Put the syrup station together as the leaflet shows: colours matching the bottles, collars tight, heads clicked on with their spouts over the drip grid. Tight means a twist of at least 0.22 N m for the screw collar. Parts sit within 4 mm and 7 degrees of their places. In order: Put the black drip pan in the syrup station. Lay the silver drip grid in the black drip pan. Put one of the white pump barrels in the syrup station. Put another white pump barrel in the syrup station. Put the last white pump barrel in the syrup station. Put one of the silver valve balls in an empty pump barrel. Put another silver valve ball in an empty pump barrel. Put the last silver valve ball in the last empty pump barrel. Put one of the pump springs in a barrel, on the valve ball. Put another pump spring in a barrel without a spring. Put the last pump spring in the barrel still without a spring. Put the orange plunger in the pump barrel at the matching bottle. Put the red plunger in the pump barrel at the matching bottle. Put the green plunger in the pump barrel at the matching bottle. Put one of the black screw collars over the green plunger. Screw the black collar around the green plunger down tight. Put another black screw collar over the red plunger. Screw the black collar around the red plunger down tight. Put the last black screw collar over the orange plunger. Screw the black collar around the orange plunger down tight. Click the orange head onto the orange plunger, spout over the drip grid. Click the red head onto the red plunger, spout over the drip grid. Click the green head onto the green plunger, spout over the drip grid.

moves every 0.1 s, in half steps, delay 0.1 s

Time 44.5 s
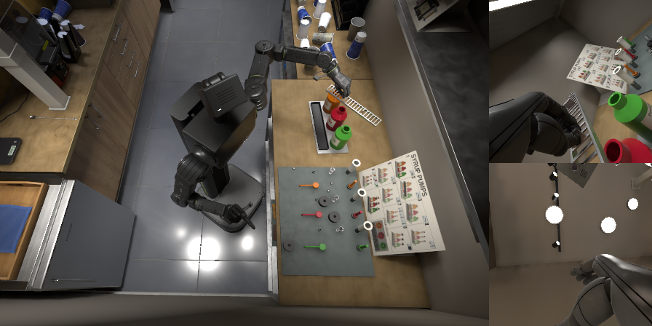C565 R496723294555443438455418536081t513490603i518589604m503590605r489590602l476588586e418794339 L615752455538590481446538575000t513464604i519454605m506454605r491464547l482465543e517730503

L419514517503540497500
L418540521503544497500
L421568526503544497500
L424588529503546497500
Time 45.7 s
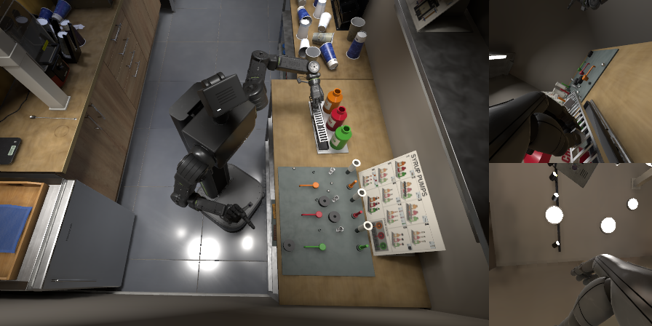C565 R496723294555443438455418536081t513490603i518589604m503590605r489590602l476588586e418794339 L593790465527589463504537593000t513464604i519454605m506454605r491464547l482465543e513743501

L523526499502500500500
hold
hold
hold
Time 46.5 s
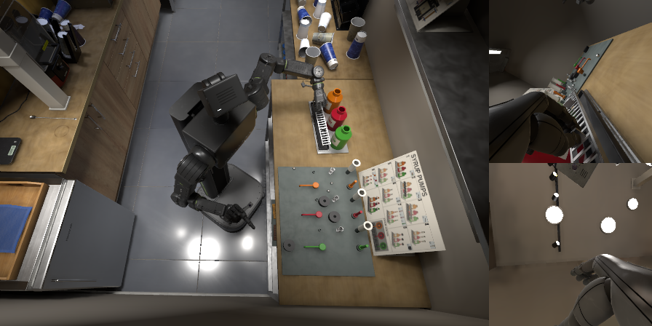C565 R496723294555443438455418536081t513490603i518589604m503590605r489590602l476588586e418794339 L599797466527589464506536593000t513464604i519454605m506454605r491464547l482465543e521745499

L500512498
L498516498
L498516498500502500500
L494512499
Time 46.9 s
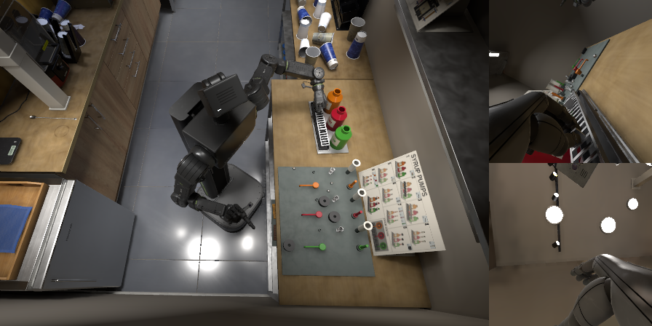C565 R496723294555443438455418536081t513490603i518589604m503590605r489590602l476588586e418794339 L599800465526589463508537593000t513464604i519454605m506454605r491464547l482465543e522746498

L490504500t505468480m498523482
L484500499
L484500499
L488504499500500502500
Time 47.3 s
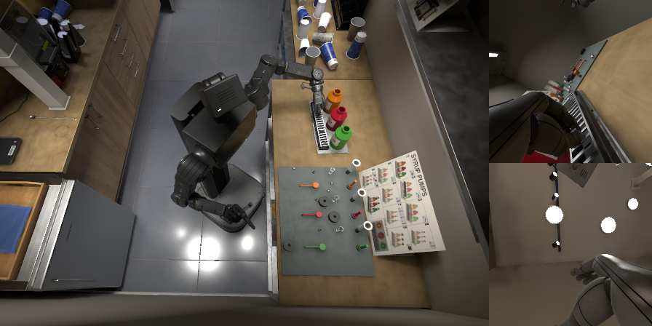C565 R496723294555443438455418536081t513490603i518589604m503590605r489590602l476588586e418794339 L597801465526589463509536593000t513464604i519454605m505454605r491464547l482465543e522747498

L496508499499500504500
L504512499498500510500
L509512498499500514500
L509510498499500514500
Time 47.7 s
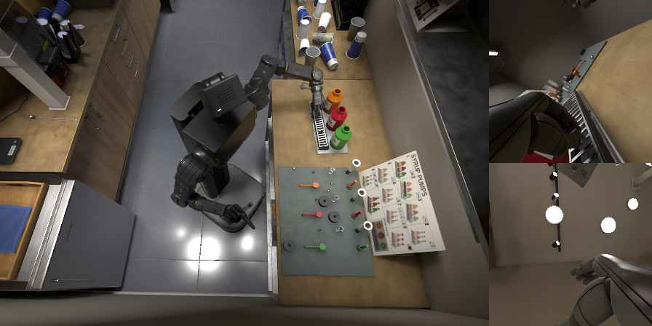C565 R496723294555443438455418536081t513490603i518589604m503590605r489590602l476588586e418794339 L597803465523590462508537592000t512465604i519454605m505454605r491464547l482465543e522747498

L508506500499500512500
hold
hold
hold
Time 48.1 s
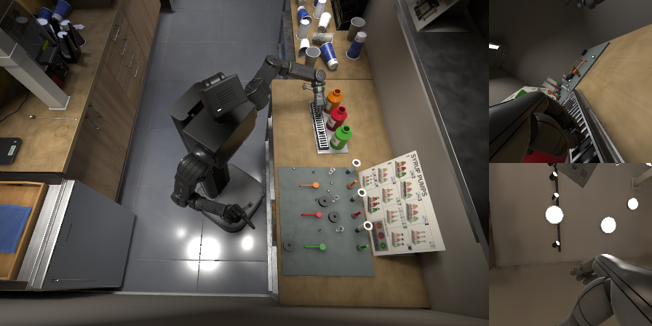C565 R496723294555443438455418536081t513490603i518589604m503590605r489590602l476588586e418794339 L599805465517591462505538592000t512465604i519454605m505454605r491464547l482465543e527746497

hold
L498498498500500500500
Lt504474486i497517491m499518488
Lt501490497i499506498m500506497
L498496500t500501500i500499500m500499500
L498494500t500501500m500499500
Lt500501499i500498499m500499499
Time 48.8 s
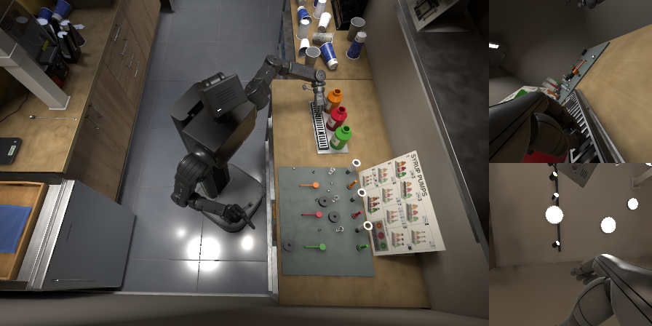C565 R496723294555443438455418536081t513490603i518589604m503590605r489590602l476588586e418794339 L599805465517591462505538592000t512466604i519453605m505453605r491464547l482465543e527746497

Lt500501499i499498499m500498499
Lt500506500i500494500m500494500r500501501l500500501
Lt500513500i500489500m500488500r500501504l500501503
L498496498t500517500i501485500m500485500r500501503
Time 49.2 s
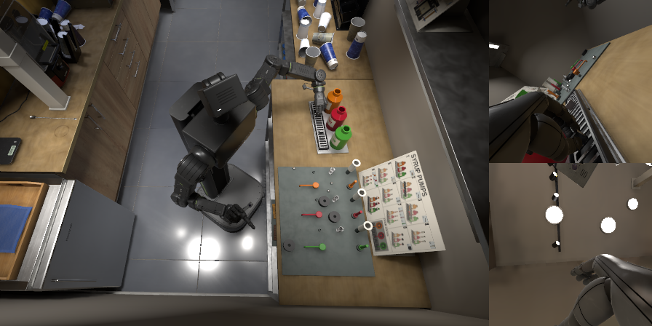C565 R496723294555443438455418536081t513490603i518589604m503590605r489590602l476588586e418794339 L599804465517591462505538592007t512469604i519450605m505450605r491464547l482465543e527746497

L498478498t500518500i501483500m500483500r500501506l501502503
L498456498500498500500t500518500i501482500m500482500l501501503
L502422492502490502500t500514500i500487500m500486500
L508394483503482505500m500492500r500500502
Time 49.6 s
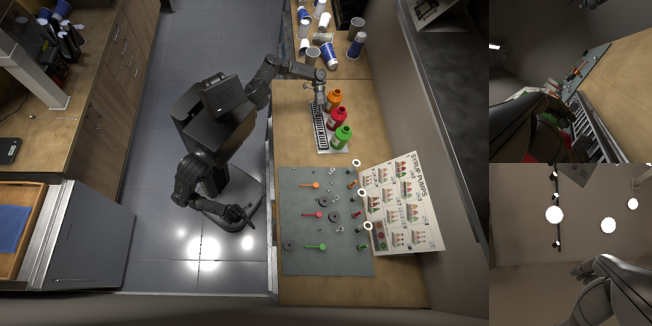C565 R496723294555443438455418536081t513490603i518589604m503590605r489590602l476588586e418794339 L599801465517591462505538592047t512490604i520430605m505430605r491466553l482467547e526745497

L514376474504472509500l500500502
L518370463504466511500
L530380447506462511500
L542394429506458511500
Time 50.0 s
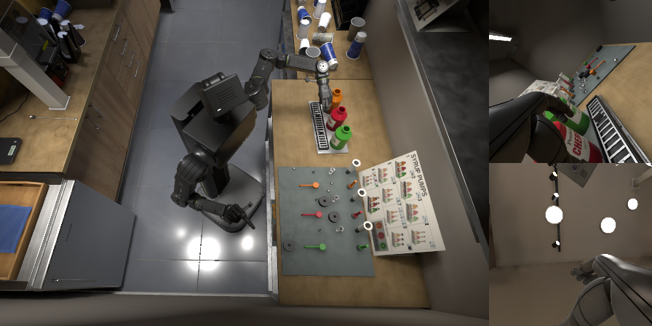C565 R496723294554443438455418536081t513490603i518589604m503590605r489590602l476588586e418794339 L601782462518593467490535593063t512498604i520423605m505422605r492466555l482467550e521738501

L555420407506458511500
L562446393504460511500
L568466384504462511500
L570474382504462509500
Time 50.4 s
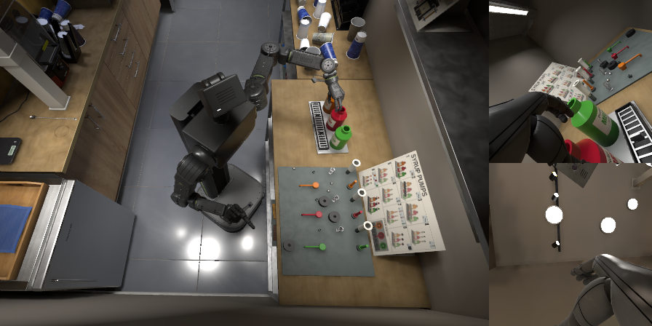C565 R496723294555443438455418536081t513490603i518589604m503590605r489590602l476588586e418794339 L609768448517595475465529589063t512498604i520423605m505422605r492466555l482467550e525730501

L571478380504462509500
L569480378504462509500
L569484378504462509500
L571490380504462509500
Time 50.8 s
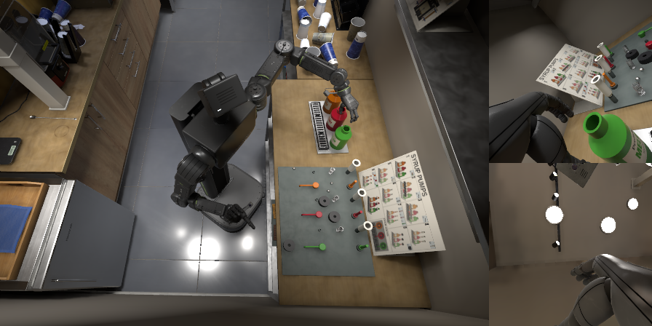C565 R496723294555443438455418536081t513490603i518589604m503590605r489590602l476588586e418794339 L622764429515597482444523580063t512498604i520423605m505422605r492466555l482467550e541723495

L570504384504462509500
L564520391505464507500
L550528413505470505500
L534526438503478503500e553498442
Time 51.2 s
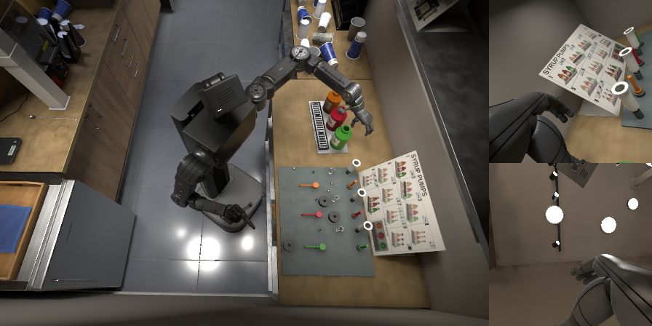C565 R496723294555443438455418536081t513490603i518589604m503590605r489590602l476588586e418794339 L634764409511599488427516566063t512498604i520423605m505422605r492466555l482467550e559722482

L517516467504486501500e530496466
Le516496483
hold
hold
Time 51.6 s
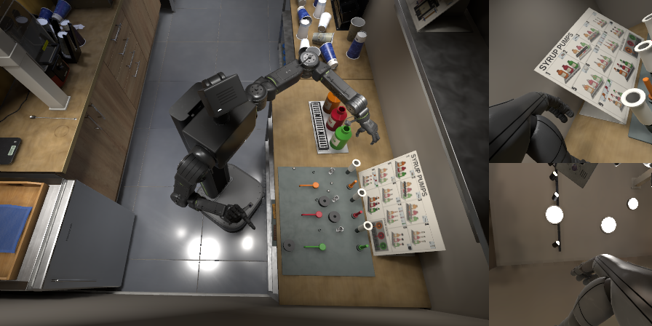C565 R496723294555443438455418535081t513490603i518589604m503590605r489590602l476588586e418793339 L639768401510599491420513558063t512498604i520423605m505422605r492466555l482467550e566721475

L498500500500500500500
hold
hold
B500499499
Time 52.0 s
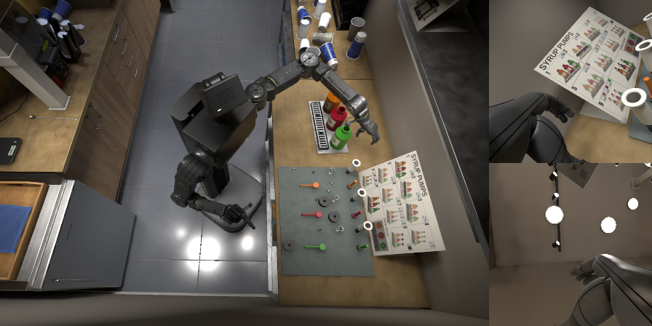C565 R496723294555443438455418536081t513490603i518589604m503590605r489590602l476588586e418794339 L639768401510599491420513558063t512498604i520423605m505422605r492466555l482467550e566722475

B502492495
B505479488
B507464479
B509452471
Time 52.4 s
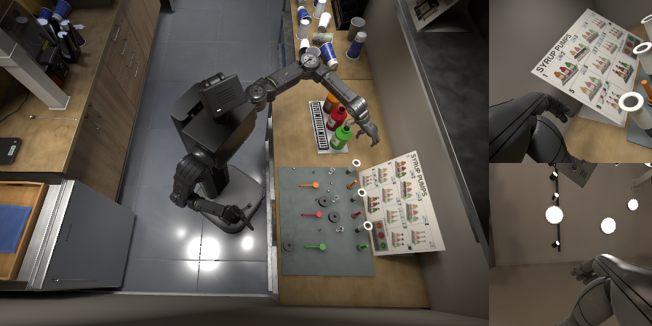C565 R492723290553443437456418537081t513490603i518589604m503590605r489590602l476588586e413793333 L638769394510599491421514560063t512498604i520423605m505422605r492466555l482467550e565722464

B511444466
B512441464
B511442465
B510449469
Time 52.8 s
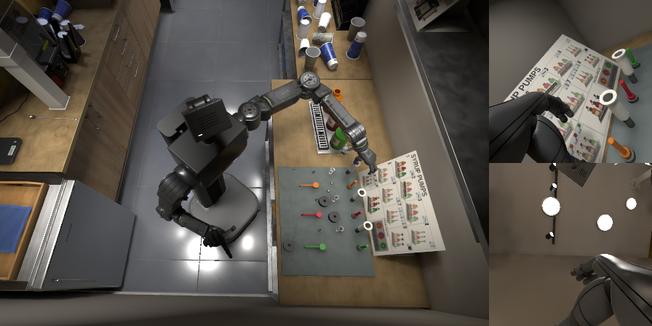C565 R473723266548443433459418540081t513490603i518589604m503590605r489590602l476588586e400793320 L627768358510599491427513567063t512498604i520423605m505422605r492466555l482467550e563722439

B508460476
B505475484
B502489493
hold
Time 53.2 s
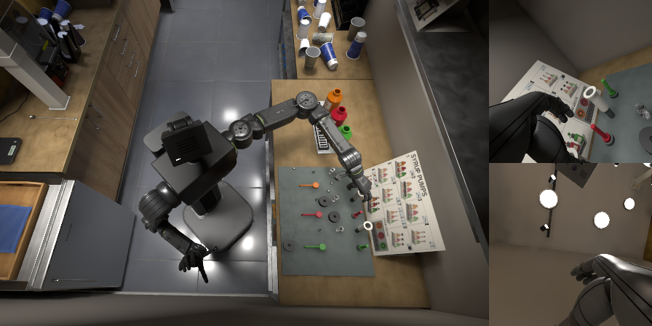C565 R455723249543443429462418543081t513490603i518589604m503590605r489590602l476588586e388793309 L616768330509599490432513572063t512498604i520423605m505422605r492466555l482467550e558722416

hold
hold
L495496495
hold
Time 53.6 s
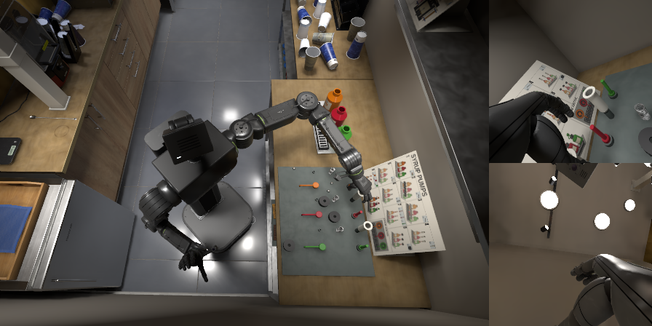C565 R457723251543443430462418543081t513490603i518589604m503590605r489590602l476588586e387794309 L617769331509599489432513572063t512498604i520423605m505422605r492466555l482467550e558722416

hold
hold
hold
hold
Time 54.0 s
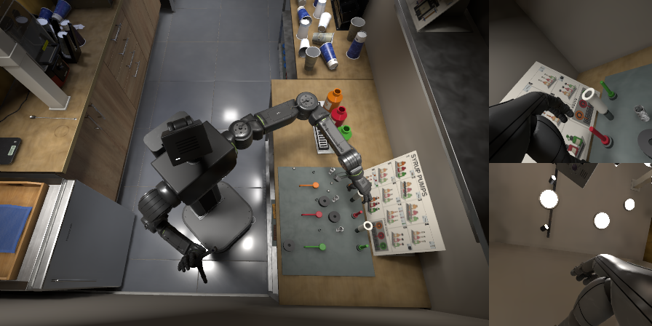C565 R456723251543443430462418543081t513490603i518589604m503590605r489590602l476588586e387794309 L616768330509599490432513572063t512498604i520423605m505422605r492466555l482467550e558722416

hold
L497496495
L504496480502496502500
L513494458503492503500
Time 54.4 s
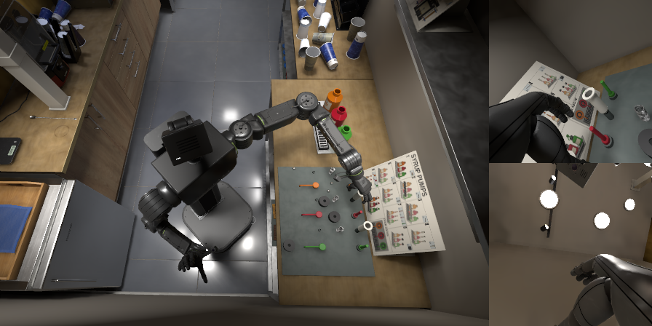C565 R456723250543443429462418543081t513490603i518589604m503590605r489590602l476588586e387794309 L617768330509599490432513572063t512498604i520423605m505422605r492466555l482467550e558722416

L527500424507488506500
L537506395509484508500
L543518378510480510500
L543524378510480510500
